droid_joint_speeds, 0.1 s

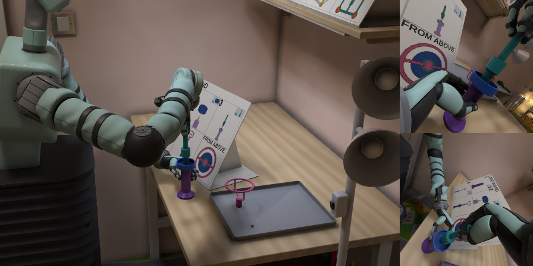R joints 64 63 -43 116 115 -80 9, 453 -121 953, -1 -1 -100, 25 97 -1, 4, tips 12 31 104, 17 46 105, 3 49 105. L joints 30 17 -49 92 7 -11 108, 457 -117 805, 0 -99 -17, -100 0 0, 23, tips 11 -21 104, 17 -56 105, 2 -56 105. Torso joints 204. Base. Camera 155 -1522 1555, 22 89 -39, 97 -24 0

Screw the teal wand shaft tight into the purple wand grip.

[0.30, 0.14, -0.45, 0.65, -1.45, -0.25, 3.11, 1.00, 0.000, 0.000, 0.000, 0.000, 0.000, 0.000, 0.000, 0.000, 0.000, 0.01, 0.00, 0.00, -0.01, 0.01, 0.00, 0.00, 0.90, 0.011, -0.002, 0.007, 0.000, 0.000, 0.000, 0.004, 0.003, -0.012, -0.001, 0.000, 0.000, 0.00]
